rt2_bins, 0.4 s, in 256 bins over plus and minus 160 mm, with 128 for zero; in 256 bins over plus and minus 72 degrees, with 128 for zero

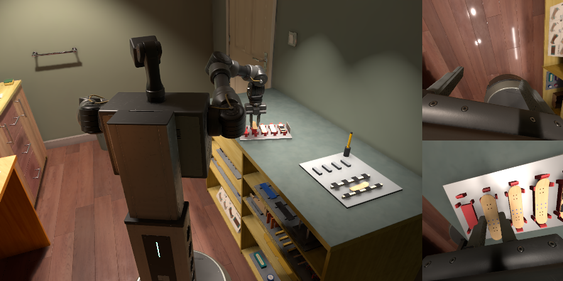R 567 -361 911, 0 0 -100, 13 -99 0, 25. L 550 313 734, 0 0 -100, 0 -100 0, 110. Camera -863 -307 1650, 85 11 -51, 11 -99 -4

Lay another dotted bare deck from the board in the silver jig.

0 128 128 113 128 128 128 201 128 128 128 128 128 128 0
